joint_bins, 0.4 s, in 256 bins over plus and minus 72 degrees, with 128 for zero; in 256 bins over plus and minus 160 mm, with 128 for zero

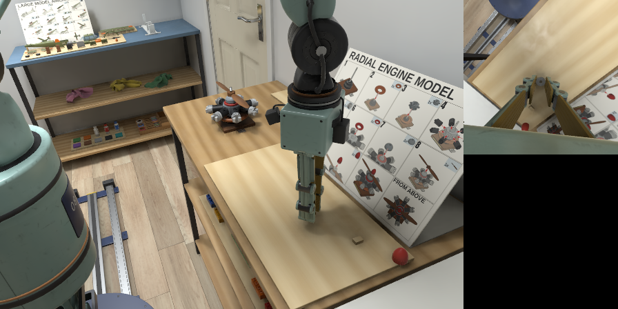R joints 25 43 122 0 14 -155, 611 -266 854, 0 0 -100, 77 64 0, 25. Torso joints 166. Camera 292 -753 1353, 26 80 -53, 93 -36 -9

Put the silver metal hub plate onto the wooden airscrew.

115 120 133 129 131 130 35 128
